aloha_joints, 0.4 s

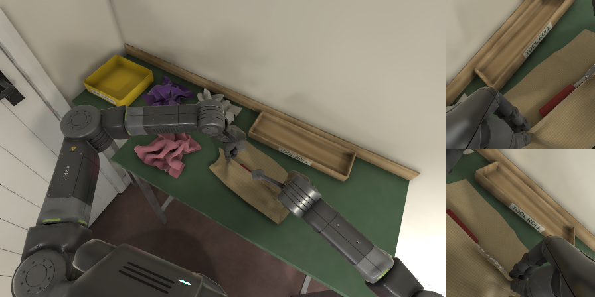R joints 98 37 -82 112 61 -89 74, 516 -106 50, -10 -1 -100, 100 -1 -10, 0, tips 15 40 125, 24 50 126, 7 49 126, -10 43 56, -22 42 51. L joints 103 36 -87 95 80 -73 42, 556 100 50, -24 0 -97, -91 34 23, 0, tips 14 -38 125, 23 -48 125, 6 -49 126, -10 -43 56, -22 -42 51. Torso joints 174. Base. Camera 164 -59 775, 47 23 -85, 49 -87 4
[1.795, 0.622, -1.516, 1.651, 1.403, -1.280, 0.732, 0.00, 0.014, -0.038, 0.125, 0.023, -0.048, 0.125, 0.006, -0.049, 0.126, -0.010, -0.043, 0.056, -0.022, -0.042, 0.051, 1.712, 0.646, -1.427, 1.962, 1.060, -1.556, 1.294, 0.00, 0.015, 0.040, 0.125, 0.024, 0.050, 0.126, 0.007, 0.049, 0.126, -0.010, 0.043, 0.056, -0.022, 0.042, 0.051, 0.174, 0.000, 0.000, 0.000]

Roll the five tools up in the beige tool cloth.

[1.811, 0.674, -1.503, 1.758, 1.395, -1.301, 0.786, 0.00, 0.016, -0.054, 0.120, 0.022, -0.043, 0.123, 0.005, -0.041, 0.122, -0.010, -0.043, 0.056, -0.021, -0.042, 0.051, 1.731, 0.650, -1.403, 2.029, 1.096, -1.600, 1.326, 0.00, 0.016, 0.055, 0.119, 0.022, 0.043, 0.123, 0.006, 0.041, 0.122, -0.010, 0.043, 0.056, -0.022, 0.042, 0.051, 0.174, 0.000, 0.000, 0.000]
